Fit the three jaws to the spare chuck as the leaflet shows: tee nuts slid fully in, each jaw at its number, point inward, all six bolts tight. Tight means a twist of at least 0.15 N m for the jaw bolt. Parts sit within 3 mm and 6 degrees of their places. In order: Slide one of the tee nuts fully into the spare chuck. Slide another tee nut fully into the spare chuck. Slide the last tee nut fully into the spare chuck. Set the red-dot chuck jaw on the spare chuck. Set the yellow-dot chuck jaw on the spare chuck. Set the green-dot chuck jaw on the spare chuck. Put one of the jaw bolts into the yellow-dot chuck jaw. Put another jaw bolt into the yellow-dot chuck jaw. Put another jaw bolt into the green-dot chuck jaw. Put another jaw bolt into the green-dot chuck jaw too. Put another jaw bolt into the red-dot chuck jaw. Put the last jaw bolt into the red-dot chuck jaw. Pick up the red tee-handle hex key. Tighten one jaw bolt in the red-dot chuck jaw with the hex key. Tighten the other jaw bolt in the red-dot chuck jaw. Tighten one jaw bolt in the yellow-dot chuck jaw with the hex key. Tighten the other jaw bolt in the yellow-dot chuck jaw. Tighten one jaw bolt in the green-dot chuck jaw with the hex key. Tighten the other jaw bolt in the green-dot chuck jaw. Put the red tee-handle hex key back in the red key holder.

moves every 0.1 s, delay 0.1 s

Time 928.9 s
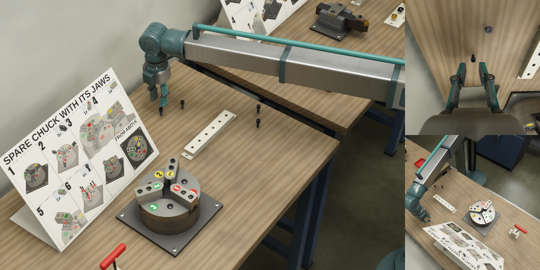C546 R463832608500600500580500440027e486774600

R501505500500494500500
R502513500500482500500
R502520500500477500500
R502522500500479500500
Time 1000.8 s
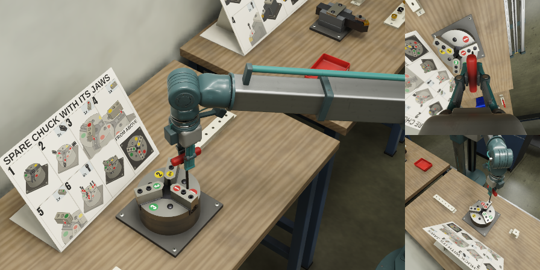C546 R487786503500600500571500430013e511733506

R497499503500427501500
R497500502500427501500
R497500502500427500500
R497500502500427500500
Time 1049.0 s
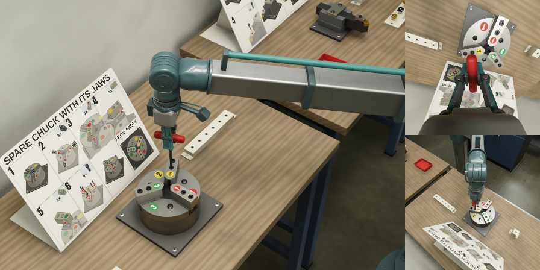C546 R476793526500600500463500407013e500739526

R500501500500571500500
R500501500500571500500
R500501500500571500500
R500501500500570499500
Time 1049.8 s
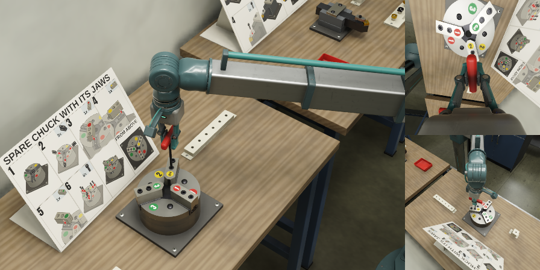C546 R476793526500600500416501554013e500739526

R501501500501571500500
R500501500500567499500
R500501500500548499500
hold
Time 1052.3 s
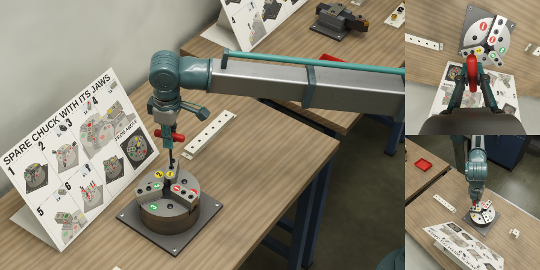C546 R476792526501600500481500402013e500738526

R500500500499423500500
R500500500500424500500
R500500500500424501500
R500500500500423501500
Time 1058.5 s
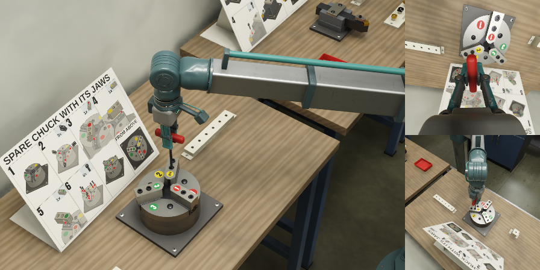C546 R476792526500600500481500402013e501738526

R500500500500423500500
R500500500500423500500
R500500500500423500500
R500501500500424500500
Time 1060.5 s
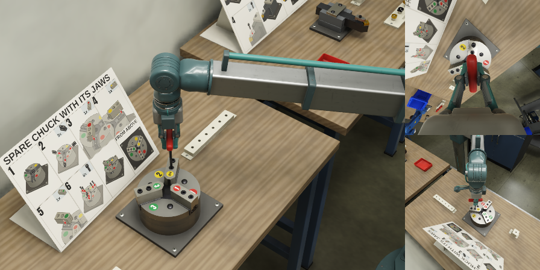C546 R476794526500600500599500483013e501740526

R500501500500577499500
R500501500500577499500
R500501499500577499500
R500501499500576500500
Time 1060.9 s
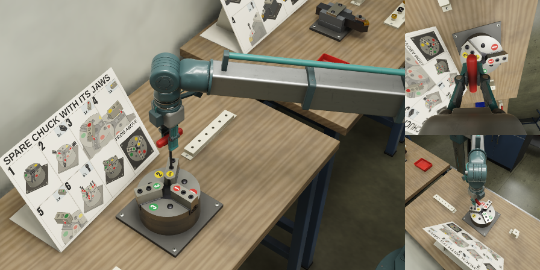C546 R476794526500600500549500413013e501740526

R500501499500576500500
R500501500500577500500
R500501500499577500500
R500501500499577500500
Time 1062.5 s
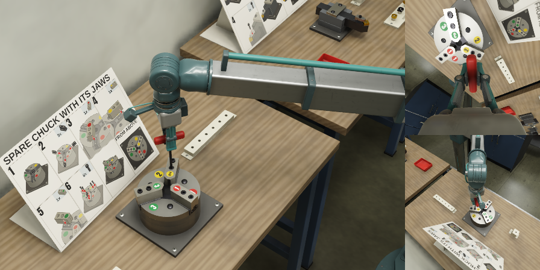C546 R476794526500600500474500596013e500740526

hold
R500501500
hold
R500501500500497499500
R500501500500490499500
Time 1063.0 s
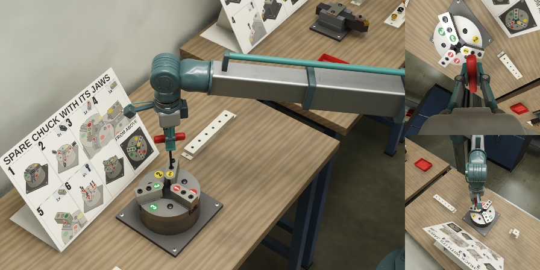C546 R476794526500600500482500598013e501740526

R500499500500488499500
R500495500500490500500
R501491500
R501487500
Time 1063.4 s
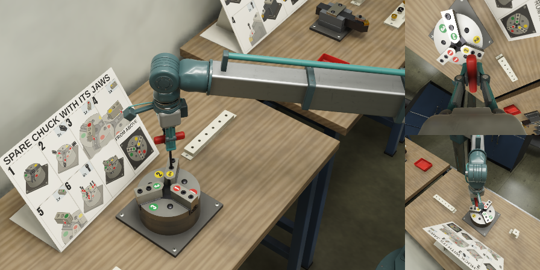C546 R476793526500600500472500596013e501739526

R500488500500487500500
R499491500500465500500
R499494500500445500500
R500495500500433500500
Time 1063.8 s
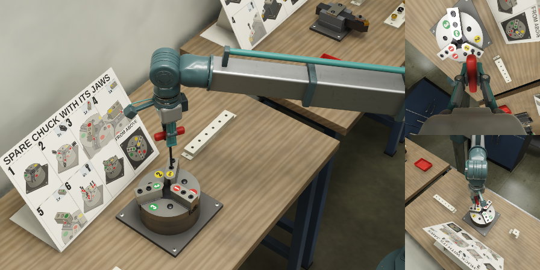C546 R476789526500600500450500587013e501736526

R500496500500430500500
R500496501499429500500
R500496501499429500500
R500496502500428500500
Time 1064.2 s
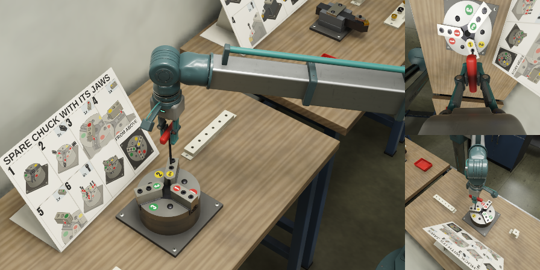C546 R476788526500600500403500523013e501734526

R500496502500428500500
R500497502500428500500
R501497502500428500500
R501498503500428500500
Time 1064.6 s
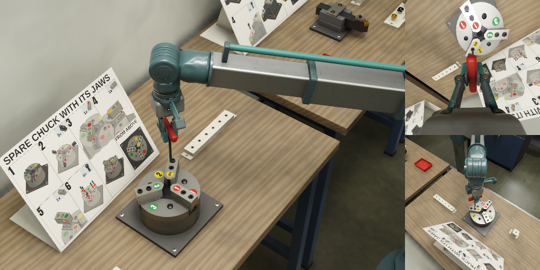C546 R476787527500600500418500443013e501733527

R501498503500428500500
R500498503500429500500
R500498503500429500500
R500498503500428500500
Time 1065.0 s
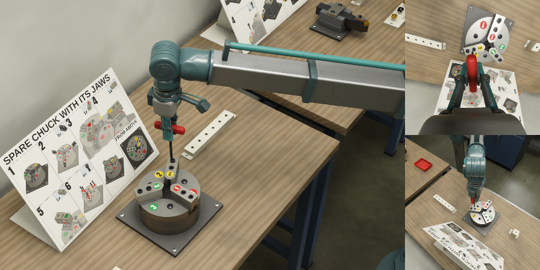C546 R476786528500600500487500401013e501733528

R500499504500428500500
R500499504500428500500
R501500504500428500500
R501499504500428500500
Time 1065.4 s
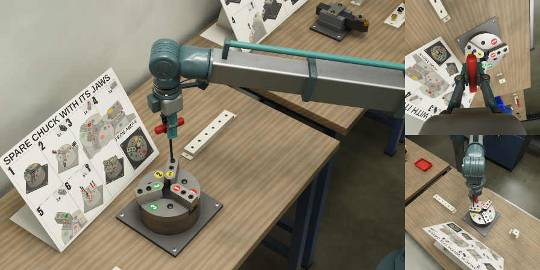C546 R476786529500600500566500424013e501732529

R501499504500428500500
R500499504500429500500
R500500504500429500500
R500500504500428500500
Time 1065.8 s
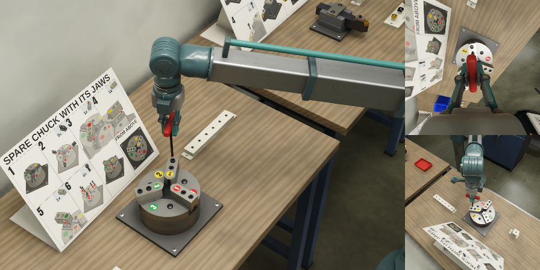C546 R476785531500600500600500498013e501732530

R500500504499428500500
R501500504499428500500
R501500504500441500500
R500500502500463500500
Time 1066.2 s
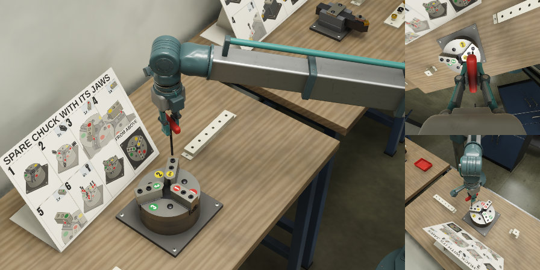C546 R476785532500600500568500573013e501732531

R500500501
hold
hold
hold
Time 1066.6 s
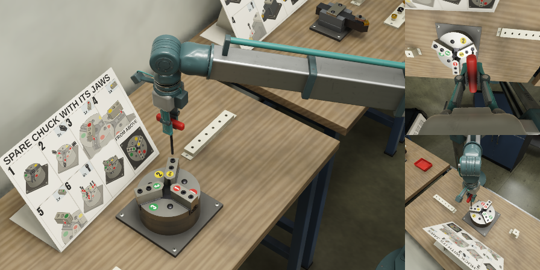C546 R477786532501600500550500586013e501732531

R500510500
R500518500500499500500
R500519499
R500513499
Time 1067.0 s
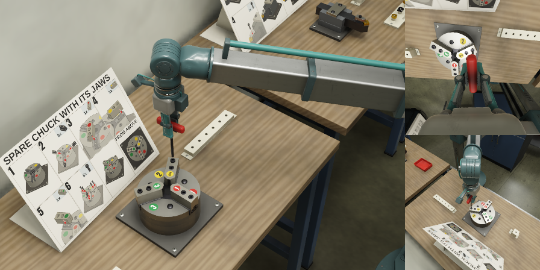C546 R476790532501600500550500587013e501736531

R500507500
R500505500500501501500
R500503500500504500500
R501502500500511500500
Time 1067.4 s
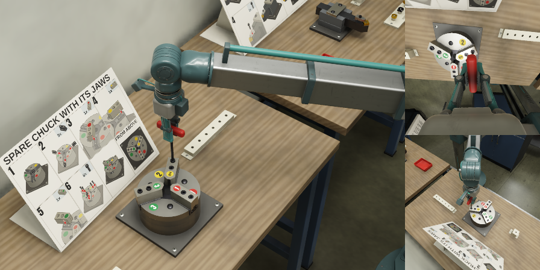C546 R477792532500600500551500586013e501738531

R500500500500530500500
R501500500500550500500
R500500500500565500500
R500500500500570499500
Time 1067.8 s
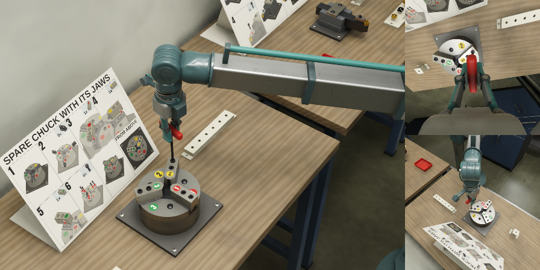C546 R477792532500600500585500553013e502738531

R500500500500572499500
R500500500500573499500
R501500500500573500500
R501500500500573500500
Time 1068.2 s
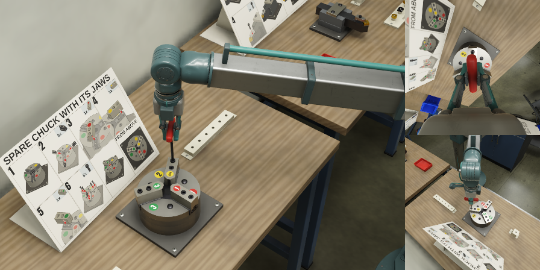C546 R476792532500600500596500471013e501738531

R501500500500573500500
R500501500500573499500
R500501500500573499500
R500501499500573499500
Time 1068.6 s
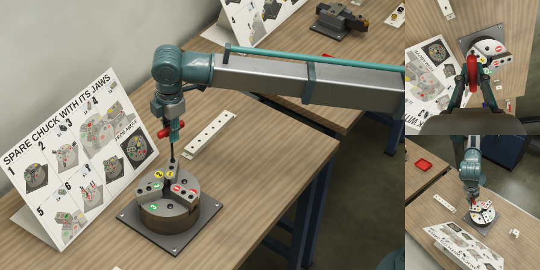C546 R476792532500600500541500409013e501738531

R501501499500573499500
R501501500500573500500
R501501500499573500500
R500501500499573500500
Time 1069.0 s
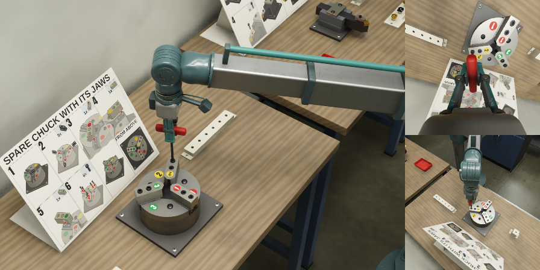C546 R477792532500600501459500409013e502739531

R500501500499573499500
R500501499500573499500
R500501499500573499500
R500501499500573500500
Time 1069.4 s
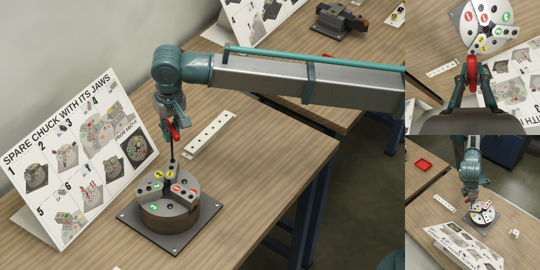C546 R477792532500600500404500471013e501739531

R500501500500573500500
R500501500500573500500
R500501500499573500500
R500501500500573500500
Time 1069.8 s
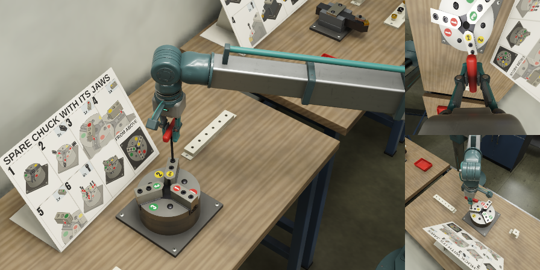C546 R477793532500600500415500553013e501739531

R500501500500573500500
R500501500500569500500
R500501500500549500500
R500501500500527500500
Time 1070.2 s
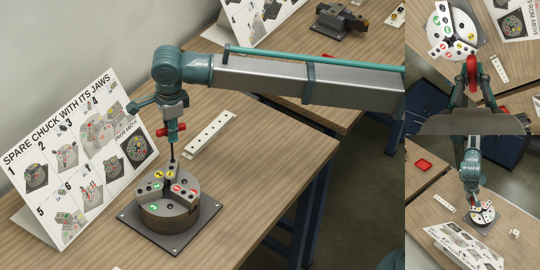C546 R477793532500600500477500597013e501739531

hold
hold
hold
hold
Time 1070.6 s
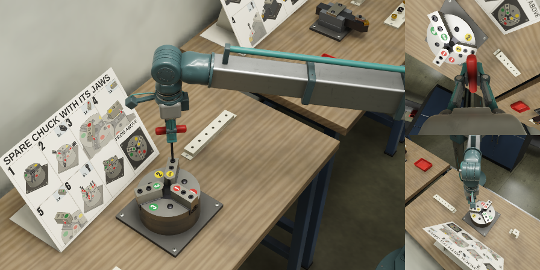C546 R477793532500600500487500599013e501739531

R500497500
R500493500500495499500
R500492500500474500500
R500494500499451500500
R500498500499434500500
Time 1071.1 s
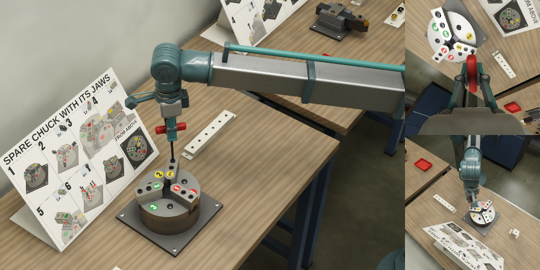C546 R477791532500600500471500596013e501737531

R500500500500427500500
R500500500500424500500
R500500500500424500500
R500501500500424500500
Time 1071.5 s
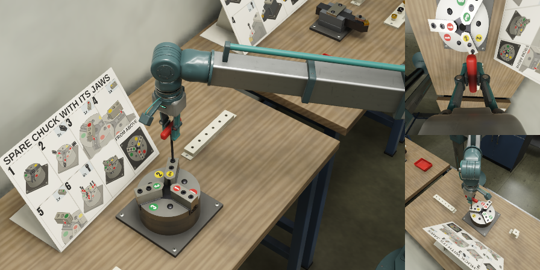C546 R477791532500600500409500542013e501737531

R500501500499424500500
R500500500499423500500
R500500500500423500500
R500500500500423500500
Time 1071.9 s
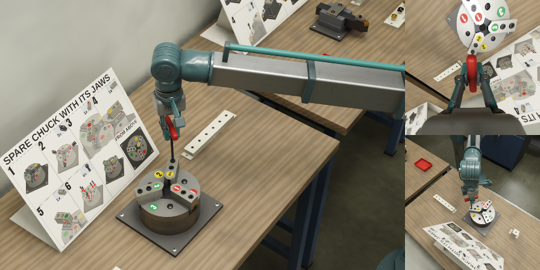C546 R477791532500600500416500446013e501737531

R500500500500423500500
R500500500500423500500
R500500500500423500500
R500500500500424500500
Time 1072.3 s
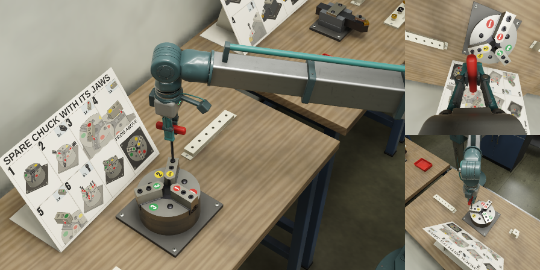C546 R477791532500600500490500400013e501737531

R500500500500424500500
R500500500500423500500
R500501500499423500500
R500501500499423500500
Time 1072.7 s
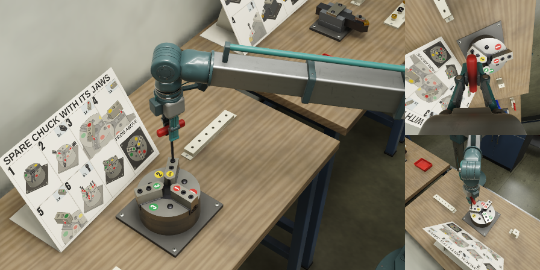C546 R477791532500600500572500430013e501737531

R500500500500424500500
R500500500500423500500
R500500500500423500500
R500500500500423500500
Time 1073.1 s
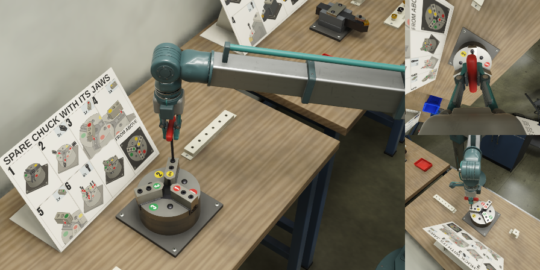C546 R477791532500600500599500513013e501737531

R500500500500428500500
R500501500500448501500
R500503500
R500504500
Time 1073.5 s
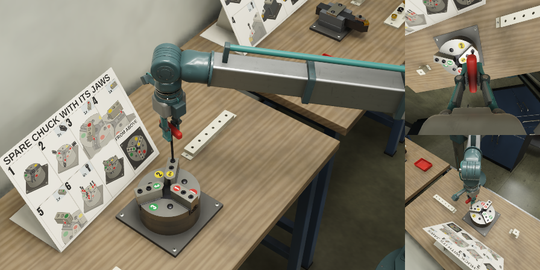C546 R477792532500600500571500571013e501738531

R500503500500501500500
R500503500500524500500
R500502500500549499500
R500501500500566500500
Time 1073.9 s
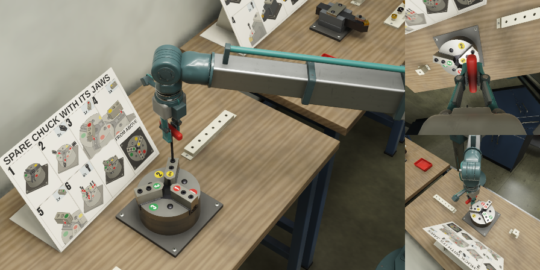C546 R477793532500600500584500554013e501739531

R500500500500573500500
R501500500500575500500
R500500500500576500500
R500500500500577499500
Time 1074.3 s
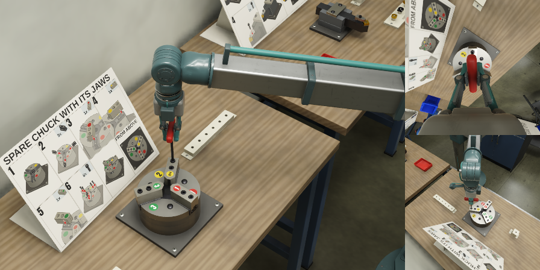C546 R477793532500600500596500471013e502739531

R500500500499577499500
R501500500500577499500
R501501500500577500500
R501501500500576500500
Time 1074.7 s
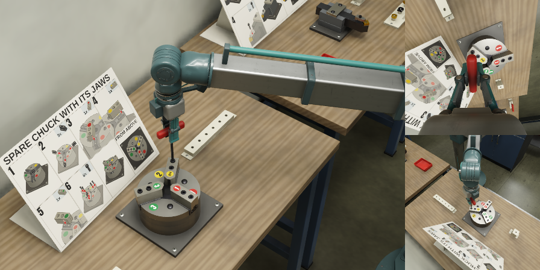C546 R476793532500600500537500407013e501739531

R501501500500576499500
R500501500499577499500
R500501500500577499500
R500501499500577499500
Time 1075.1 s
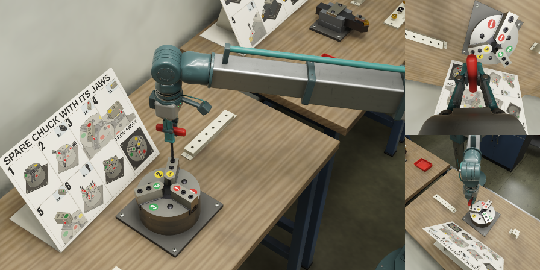C546 R477793532500600500450500413013e501739531

R500501499500577499500
R500501500500577500500
R501501500500576500500
R501501500500576500500
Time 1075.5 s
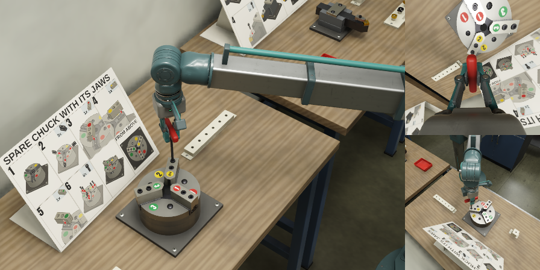C546 R477793532500600500401500485013e501739531

R500501500500577500500
R500501500500577499500
R500501500500577499500
R500501500500577500500
